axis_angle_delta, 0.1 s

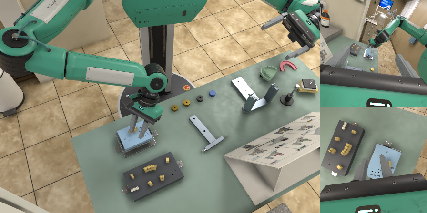R 550 -170 104, 39 -36 -85, -68 -73 0, 30. L 430 294 331, 33 -94 -7, -92 -34 20, 110. Base. Camera 954 -160 899, -52 9 -85, 17 99 0

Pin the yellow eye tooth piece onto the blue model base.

right position: 1.3 0.5 0.2; rotation: -0.01 0.01 1.00 9.5
left position: 0.0 0.0 0.0; rotation: 0.89 0.42 -0.15 0.1
base: 0.0 0.0 0.0
